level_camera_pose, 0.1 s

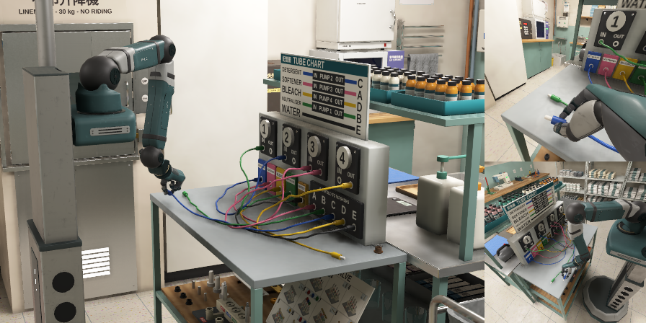R -264 664 2437, -27 83 49, 88 0 48, 3, tips 16 34 124, 17 60 125, 6 45 63. Camera 707, 0 22 98, 100 0 0
R434666859473583549588500548003t500500500i500500500m500500500

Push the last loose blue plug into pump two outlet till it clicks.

R435655858474583549588500547000t501513496i501487496
